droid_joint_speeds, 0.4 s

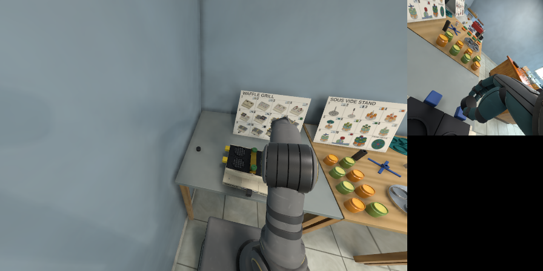R joints -28 27 -40 98 -21 67 108, 453 -142 155, 1 -1 -100, -33 -95 0, 22, tips 13 20 104, 20 55 105, 4 55 105. Torso joints 580. Base. Camera 19 176 694, 69 15 -71, 21 -98 0

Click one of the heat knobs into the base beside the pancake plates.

[-0.43, -0.40, -0.01, 0.86, -0.27, -0.24, 0.65, 0.91, 0.000, 0.000, 0.000, 0.000, 0.000, 0.000, 0.000, 0.000, 0.000, 0.000, 0.000, 0.000, 0.000]
